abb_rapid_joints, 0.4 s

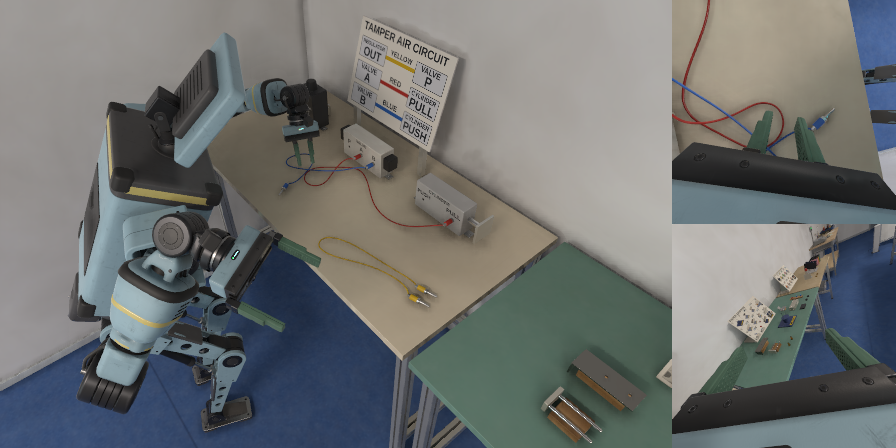R joints 118 117 -28 122 -112 87 53, 271 -630 456, 69 -67 -26, -72 -67 -20, 110. L joints 103 44 -61 103 -81 89 -39, 506 155 91, -5 -44 -90, -99 11 0, 32. Torso joints 361. Base. Camera 191 -1105 1065, 22 68 -70, 94 -35 -4
T_ROB_R: MoveAbsJ [117.5,116.7,-28.1,122.3,-111.6,87.0,52.5], vmax, fine, tool0;
T_ROB_R: g_MoveTo 110.0;
T_ROB_L: MoveAbsJ [103.2,44.4,-60.7,103.2,-81.4,89.2,-39.2], vmax, fine, tool0;
T_ROB_L: g_MoveTo 31.6;
Set_torso [361.3];
Set_base [0.0,0.0,0.0];

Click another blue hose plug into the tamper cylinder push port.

T_ROB_L: MoveAbsJ [102.4,45.1,-59.9,103.9,-76.3,95.1,-55.3], vmax, fine, tool0;
